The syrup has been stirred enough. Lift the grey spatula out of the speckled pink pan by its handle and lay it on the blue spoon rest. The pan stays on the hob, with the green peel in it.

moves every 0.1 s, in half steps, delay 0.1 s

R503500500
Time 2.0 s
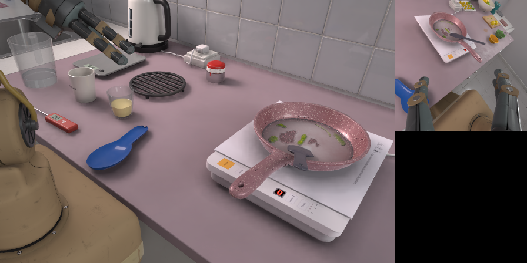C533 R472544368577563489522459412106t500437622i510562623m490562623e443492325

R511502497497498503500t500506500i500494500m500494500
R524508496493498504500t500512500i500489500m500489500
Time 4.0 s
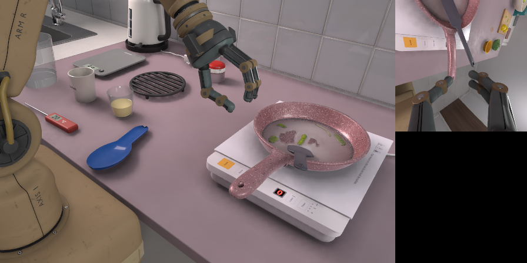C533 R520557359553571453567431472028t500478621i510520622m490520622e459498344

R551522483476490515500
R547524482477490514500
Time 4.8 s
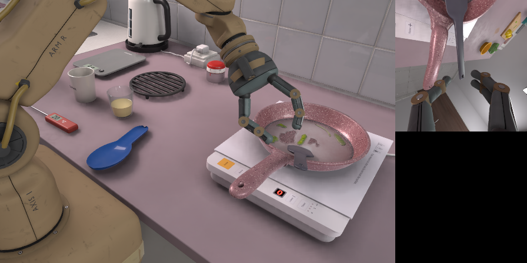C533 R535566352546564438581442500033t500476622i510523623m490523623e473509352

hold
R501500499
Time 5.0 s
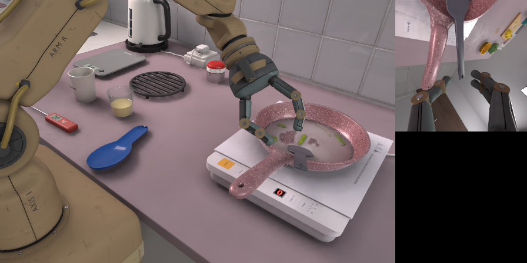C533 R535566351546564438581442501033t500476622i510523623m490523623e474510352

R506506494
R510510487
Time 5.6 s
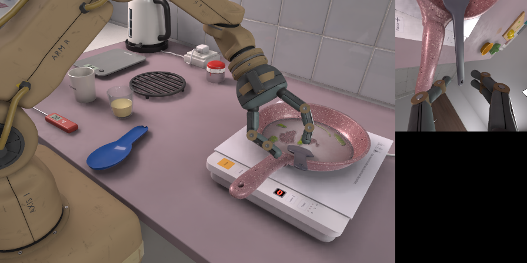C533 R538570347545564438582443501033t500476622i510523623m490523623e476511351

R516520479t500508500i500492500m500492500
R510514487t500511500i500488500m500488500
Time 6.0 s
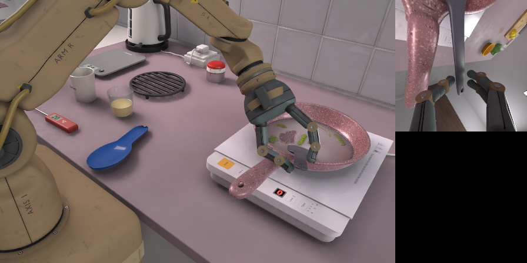C533 R541574343545564438582443501017t500484622i510515623m490515623e478512350

Rt500501500i500498500m500498500
Rt500504500i500495500m500496500
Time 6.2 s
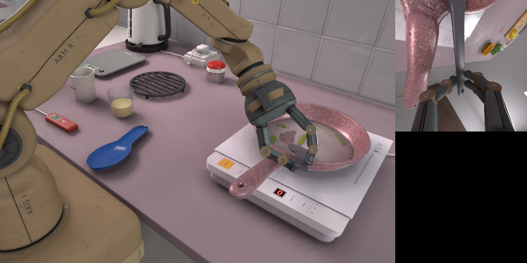C533 R541574343545564438582443501009t500488621i510511623m490511622e479512350

Rt500498501i500496501m500497501
Ri500501500m500496500
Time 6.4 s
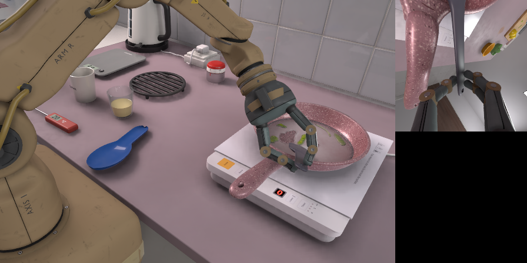C533 R541574343545564438582443501008t500488622i510511623m490510623e478512350

Ri500501499m500495500
Rm500495500
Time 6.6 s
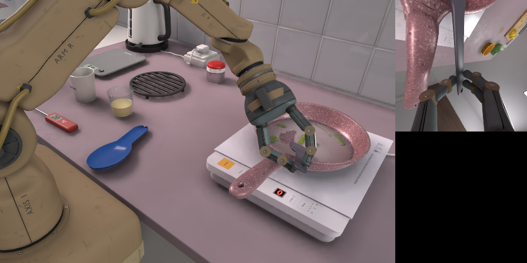C533 R541574343545564438582443501009t500486622i510510623m490508623e478512350

Rt500508497i500493498m500495498
Rt500519491i500485494m500488493
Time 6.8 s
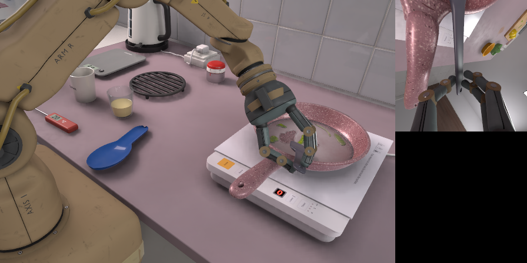C533 R541574343545564438582443501008t500486622i510511623m490505623e478512350

Rt500527484i500478489m500481488
Rt500524485i500480489m500479487
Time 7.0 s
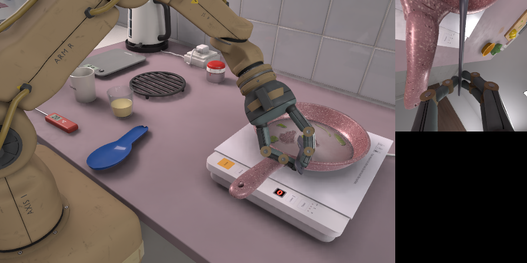C533 R541574343545564438582443501000t500491620i510506622m490504622e478512350

Ri500479489m500479487
Ri500479488
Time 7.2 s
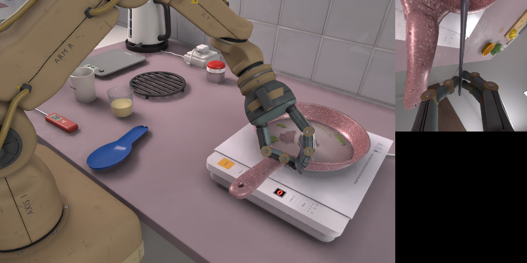C533 R541574343545564438582443501000t500492620i510506622m490504622e478512350

hold
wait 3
R504500499
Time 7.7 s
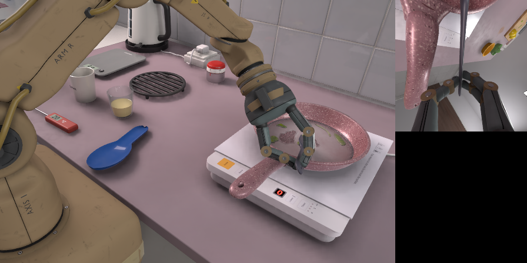C533 R541574343545564438582443501000t500492620i510506622m490504622e478512350

hold
hold
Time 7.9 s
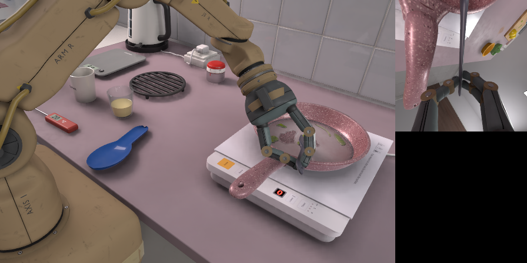C533 R541574343545564438582443501000t500492620i510506622m490504622e479512350

hold
R499482496500496503500
R499460493501488504500
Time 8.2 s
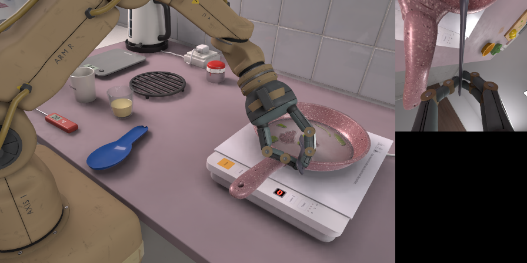C533 R541574343545564438582443501000t500492620i510506622m490504622e479512350

R496444493503480506500
R493434496504474507500
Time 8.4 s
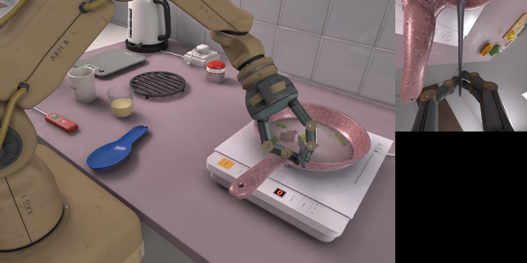C533 R541570343547565440583444504000t500492620i510506622m490504622e476509347

R492436500504470507500t500522487i500479487
R490444507504468510500
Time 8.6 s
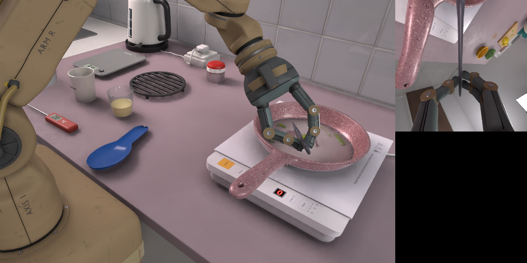C533 R540562342551567446583446512000t500492620i510505622m490504622e472504343

R490456515504466510500
R489466520504466510500
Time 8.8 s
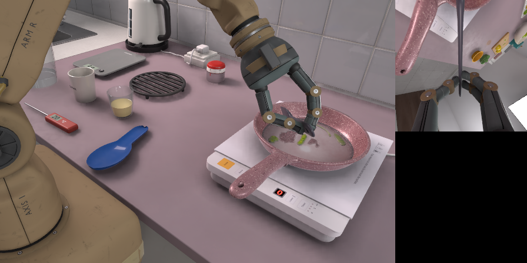C533 R539556343555570454583449521000t500492620i510505622m490504622e467499340

R486472523504466510500
R484478527504464510500
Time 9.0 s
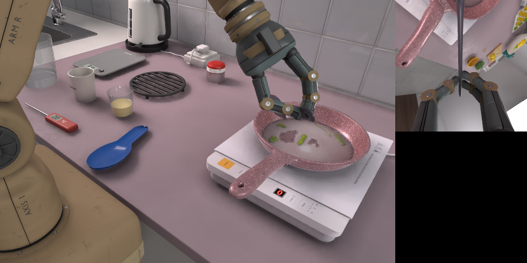C533 R537552346558573463582451531000t500492620i510505622m490504622e463497337

R483484528504464510500
R483488531506466509500
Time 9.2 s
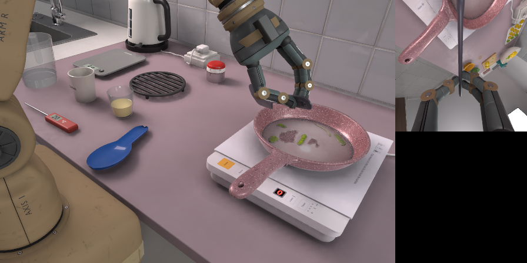C533 R535549349560575472578454542000t500492620i510505622m490504622e460495334

R481494532506466509500
R480496534504466510500
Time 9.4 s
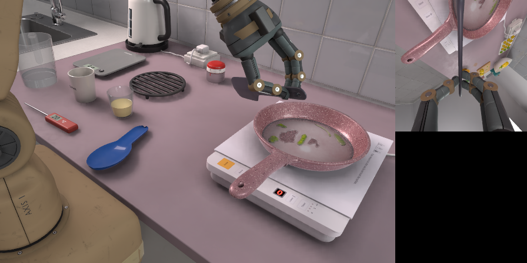C533 R533548352560578481573455551000t500492620i510505622m490504622e457494332

R479500535506466511500
R477502537506464511500
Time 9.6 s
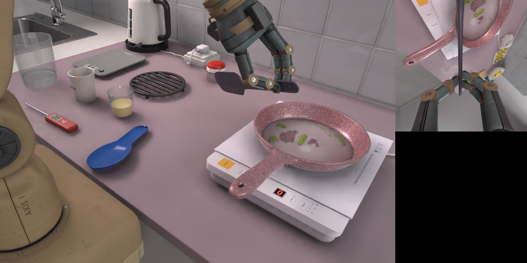C533 R531548356560580490567457560000t500492620i510505622m490504622e455493331

R477504537506464511500
R476508538506466511500
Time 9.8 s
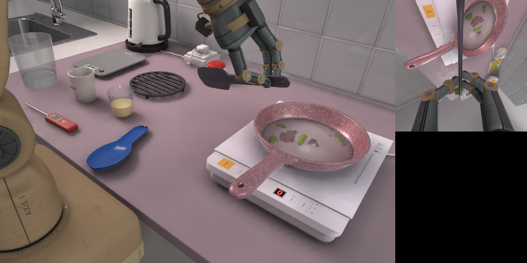C533 R528548361557582500560458568000t500492620i510505622m490504622e453493330

R474510539506466509500t500521488i500478486
R473512541506464509500
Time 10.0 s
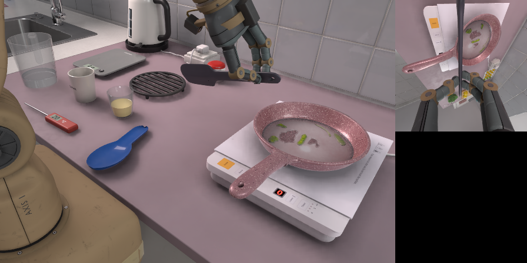C533 R525549365553584509553459575000t500492620i510505622m490504622e452493329

R471514539506464511500
R471516542506464511500
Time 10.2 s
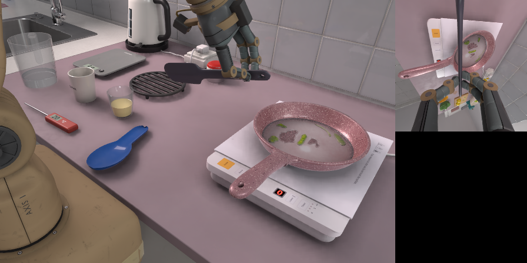C533 R521550370549585517543459581000t500492620i510505622m490504622e452493329

R471518542506464511500
R470520544506464511500
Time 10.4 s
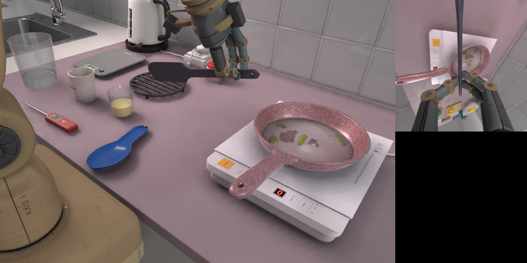C533 R518551375543587525533459585000t500492620i510505622m490504622e452493329

R467520544506466511500
R467522544504466510500
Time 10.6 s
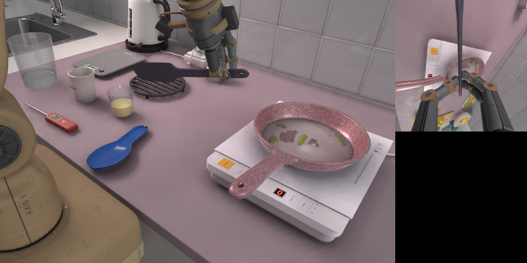C533 R514554380536588532523459588000t500492620i510505622m490504622e453493330

R467524544504464510500
R467526544506464511500
